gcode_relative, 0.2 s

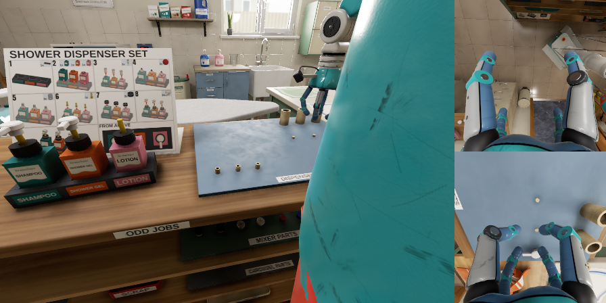R 170 -664 96, 0 1 -100, -5 -100 -1, 43, tips 0 -28 123, 28 0 123, 0 28 123, -28 0 123. L 436 285 323, 0 0 -100, 0 -100 0, 126, tips 0 73 123, 73 0 123, 0 -73 123, -73 0 123. Base. Head -58 31. Camera 124 -76 277, 45 -73 -52, -85 -53 0

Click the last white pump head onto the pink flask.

T1 G91 G1 X-31.1 Y-39.8 Z-9.5 A0.0 B0.0 C0.0 S42.6
